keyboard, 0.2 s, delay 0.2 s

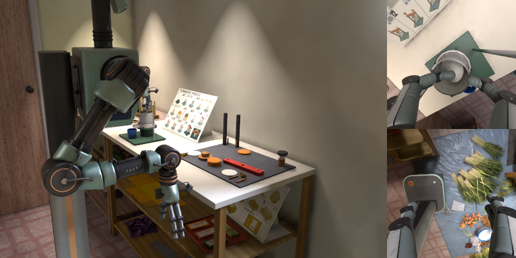R -74 600 975, 3 100 -5, 43 -6 -90, 126, tips 0 -75 146, 12 74 147, -12 74 147. L -279 431 1975, 8 99 9, -8 10 -99, 40, tips 0 36 133, 12 -2 128, -12 -41 138. Base. Camera 1426, 0 27 96, 100 -1 0

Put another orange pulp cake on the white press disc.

L> a1 r14 w1 z41 thumb 0 9 3 index 0 -26 17 middle 0 -4 0
